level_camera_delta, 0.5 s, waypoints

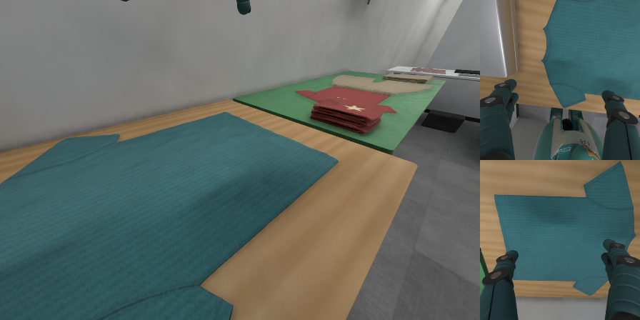R -47 -45 258, 0 100 0, -70 0 -72, 126, tips 0 -75 146, 12 74 147, -12 74 147. L -307 -96 99, 0 100 -1, 70 0 72, 126, tips 0 75 145, 12 -74 147, -12 -74 147. Base. Head -46 35. Camera 261, 0 57 82, 100 0 0

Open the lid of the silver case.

R500500499 L500500500 B526578475
